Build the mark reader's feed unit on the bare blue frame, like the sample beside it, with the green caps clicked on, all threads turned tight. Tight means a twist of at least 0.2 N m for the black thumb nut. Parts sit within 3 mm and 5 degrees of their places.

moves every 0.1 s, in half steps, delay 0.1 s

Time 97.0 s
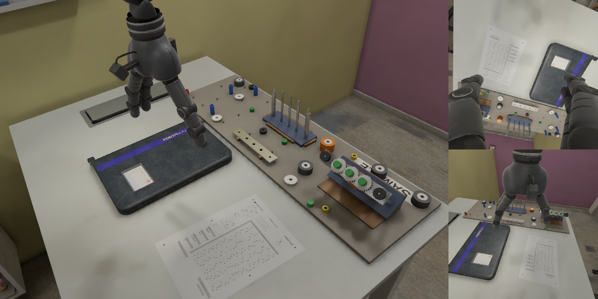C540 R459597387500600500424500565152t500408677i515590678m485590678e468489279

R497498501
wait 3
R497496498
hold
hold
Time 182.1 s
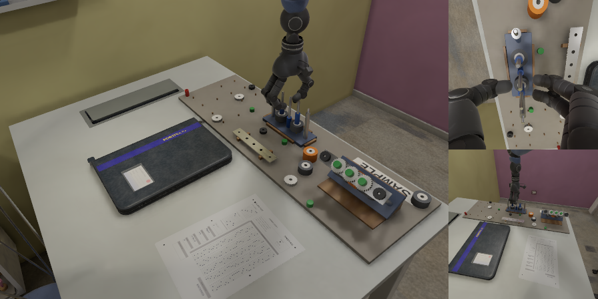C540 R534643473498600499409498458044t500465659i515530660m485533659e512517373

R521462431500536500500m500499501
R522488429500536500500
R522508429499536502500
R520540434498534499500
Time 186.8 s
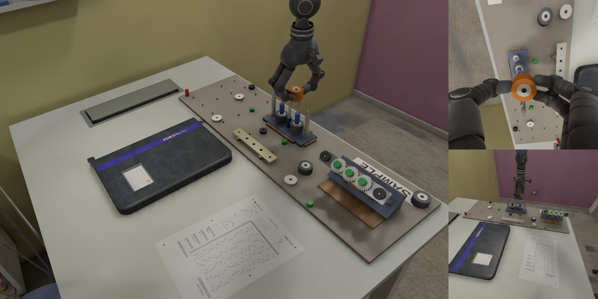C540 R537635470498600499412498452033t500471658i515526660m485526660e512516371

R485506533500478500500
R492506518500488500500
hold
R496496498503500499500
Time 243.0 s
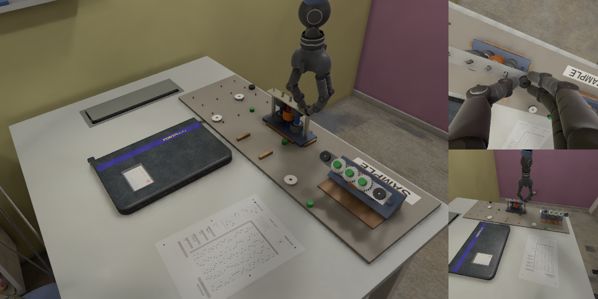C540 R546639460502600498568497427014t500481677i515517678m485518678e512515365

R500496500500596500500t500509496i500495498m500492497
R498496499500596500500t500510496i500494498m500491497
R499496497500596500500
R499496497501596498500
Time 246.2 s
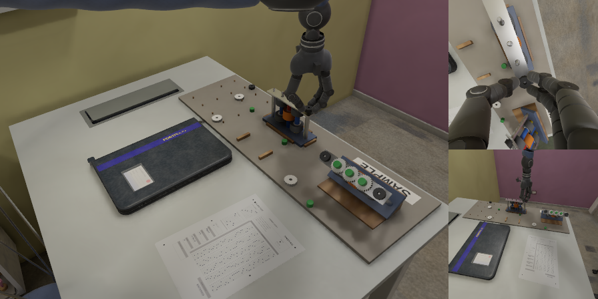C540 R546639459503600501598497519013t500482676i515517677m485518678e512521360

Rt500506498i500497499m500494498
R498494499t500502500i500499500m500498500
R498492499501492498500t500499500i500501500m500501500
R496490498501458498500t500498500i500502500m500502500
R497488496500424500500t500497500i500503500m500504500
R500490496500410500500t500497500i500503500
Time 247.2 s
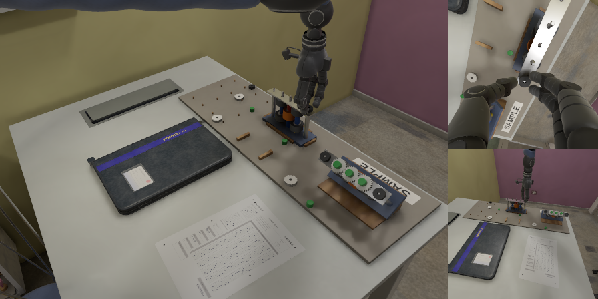C540 R546638459501600503543496590022t500477677i515521678m485522679e512520358

R501494498498408499500t500499500
R499496497500408500500
R501498498500408500500i500501500
R501496498500408500500
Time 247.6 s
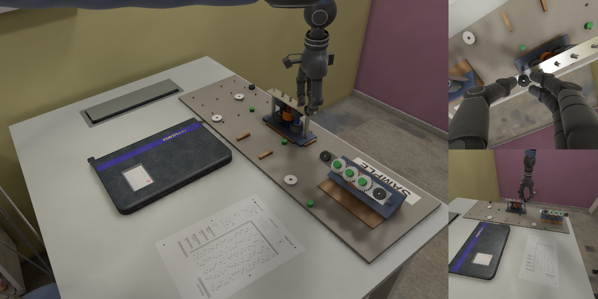C540 R546637459499600503474496596023t500476677i515521678m485522678e512520358

R500496500500408500500e503496521
R499496502498408499500
R499494502499408497500
R497496501500410500500
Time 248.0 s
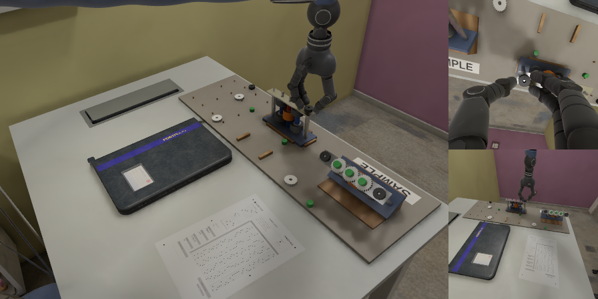C540 R547638459498600502417497556023t500476677i515522678m485522678e512519361

R497496501500408500500
R497496501500408500500
R497498501500408500500e501496522
R497498501498408499500
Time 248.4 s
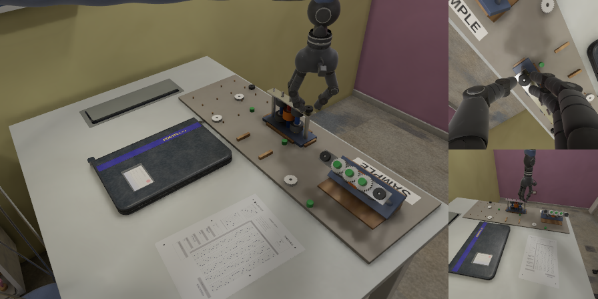C540 R547638460497600500401497489023t500476677i515522678m485522678e512518363

R497494501499408497500
R496496500500406500500
R494496499500404500500e501492516
R493496501500404500500
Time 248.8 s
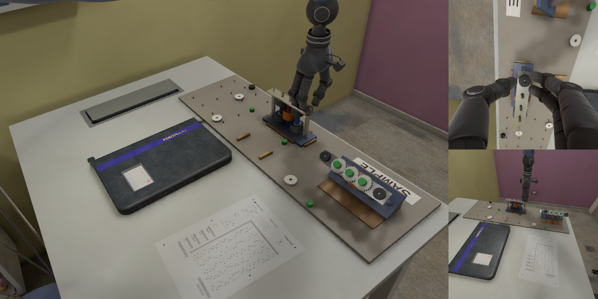C540 R547638460498600498433497426023t500476677i515522678m485522678e512517365

R495494502500404500500
R496496500500404500500
R494496499500404500500
R495496497500404500500
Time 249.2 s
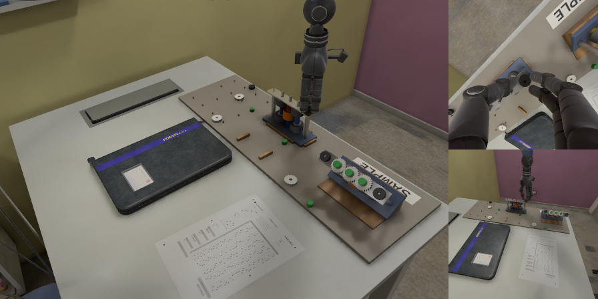C540 R546638460500600497501497400023t500476677i515522678m485522678e512516366

R495496497500404500500
R495498497501404498500
R495502497501404498500
R497502496498424499500e501494507
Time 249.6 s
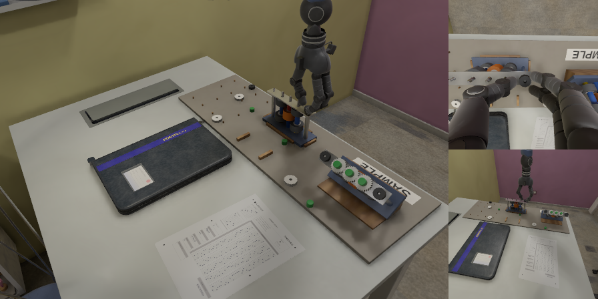C540 R546638460502600499568497427023t500476677i515522678m485522678e512516364

R497500496498462499500
R497496501500490500500
hold
hold
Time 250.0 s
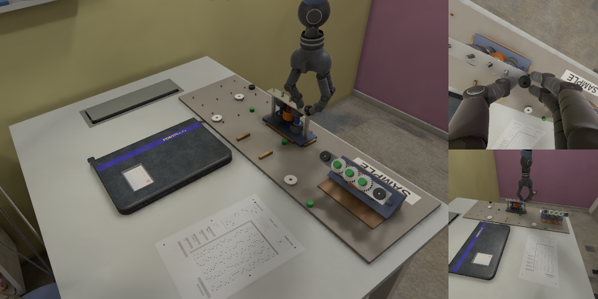C540 R546639460503600498585497447023t500476677i515522678m485522678e512515364

Rt500505500i500496500m500496500
hold
Rt500505500m500496500
Ri500496500m500499500
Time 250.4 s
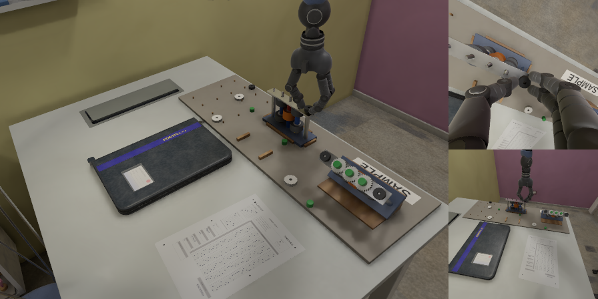C540 R546639460503600498585497447016t500480677i515519678m485519678e512515364

Rt500500499i500496500m500501500
Ri500496500
Rt500503499i500500499m500498500
Rt500507498i500498499m500495499
R496496498t500508498
Ri500496499m500495498
R499496497500518500500t500507498
R498496499500558500500i500495498m500494498
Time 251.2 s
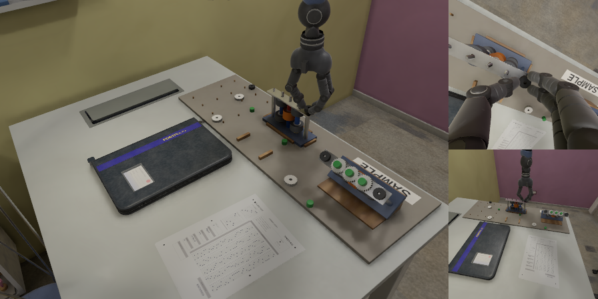C540 R546639460503600498584497445014t500482676i515517678m485519678e512515364

R498496499502586501500
R500496500502594501500e500504513
R501496498500596500500t500508497i500494498m500493498
R498496499499596497500t500509496
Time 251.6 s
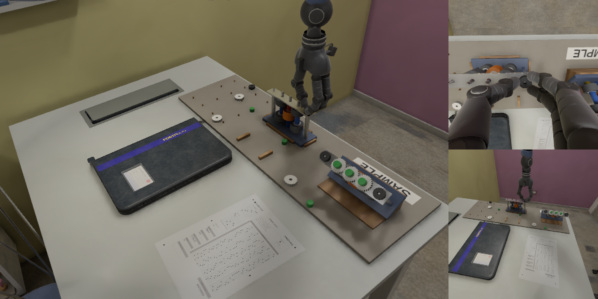C540 R546639460501600498534498406013t500482677i515517677m485519678e512516366

R499496497501596498500
R499498497500596500500e499502513
R499496497500596500500
R497496496500596500500
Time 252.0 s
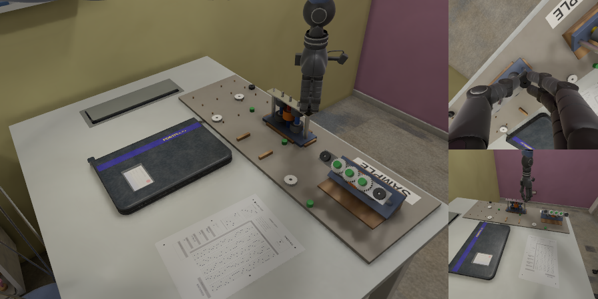C540 R547639460499600497462497408013t500482676i515516677m485518678e512517366

R497498496502596501500
R497496496502596501500
R497496496500594500500
R496496498500592500500e499504502
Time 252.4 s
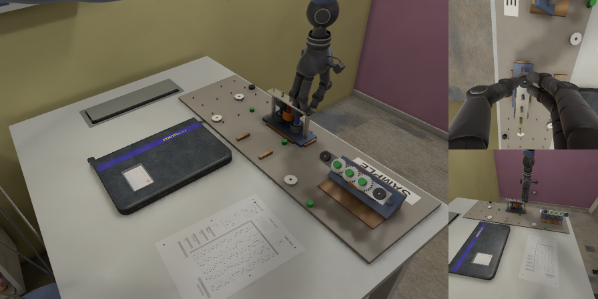C540 R547639460497600499410497457013t500482676i515516677m485518678e512519364

R495496497501592498500
R495496497501592498500
R495496497502592501500
R495496497502592501500
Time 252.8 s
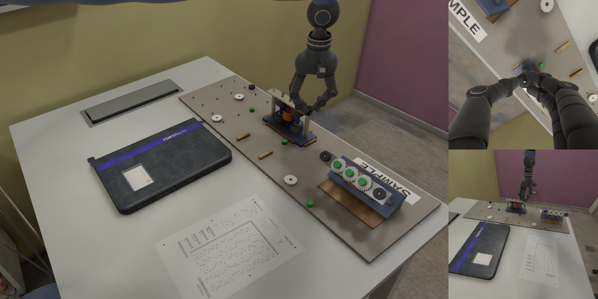C540 R547639459498600501404498526013t500482676i515516677m485518678e512519361

R494496499500592500500e501502503
R494496499500592500500
R496496500503592499500
R494498499503592499500
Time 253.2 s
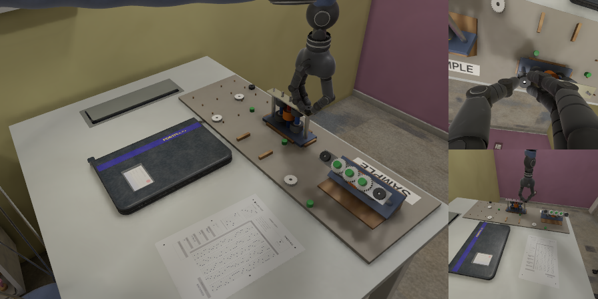C540 R547639459499600502445497583013t500482676i515516677m485518678e512520359

R494496499502590501500
R496498500500592500500
R495498502500592500500e501500512
R495496502502592501500
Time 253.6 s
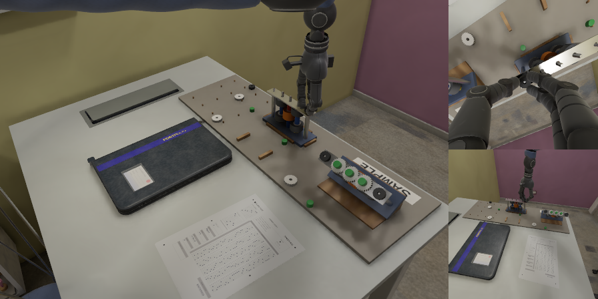C540 R546639459501600503511497599012t500482676i515516677m485518678e512520358

R495496502502592501500
R496498500500592500500
R495498502500592500500
R496498503501592498500
